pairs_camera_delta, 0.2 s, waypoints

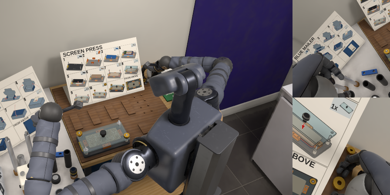R -14 -104 1987, -32 76 56, -43 -64 63, 38, tips 15 20 124, 23 73 125, 7 73 125, -10 40 66, -22 39 59. L -358 124 1278, -7 73 68, 54 60 -59, 14, tips 15 -27 124, 15 -67 125, 6 -43 74, -10 -40 66, -21 -39 60. Base. Camera 1311, 7 -73 -68

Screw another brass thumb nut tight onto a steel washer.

R: position x=+1 y=+1 z=+1 rotation rx=-0.1 ry=+0.1 rz=+0.0 grip=-4 thumb thumb_x=+0 thumb_y=+4 thumb_z=+0 index index_x=+0 index_y=-3 index_z=+0 middle middle_x=+0 middle_y=-3 middle_z=+0 ring ring_x=+0 ring_y=+0 ring_z=-1 little little_x=+0 little_y=+0 little_z=+0 | L: position x=+0 y=+0 z=+0 thumb thumb_x=+0 thumb_y=+0 thumb_z=+0 index index_x=+0 index_y=+0 index_z=+0 middle middle_x=+0 middle_y=+0 middle_z=+0 little little_x=+1 little_y=+0 little_z=+0 | base forward=+0 left=+0 turn_left=+0.0
